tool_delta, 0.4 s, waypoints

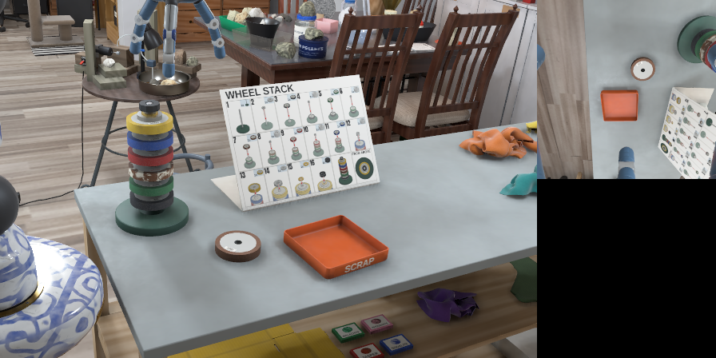R -138 267 992, 0 100 0, -2 0 100, 142, tips 0 -82 147, 71 41 147, -71 41 147. Base. Camera 732, 3 44 90, 100 -6 0

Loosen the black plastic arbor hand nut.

R510530510500500510486t500512500i490494500m510494500 B500500500
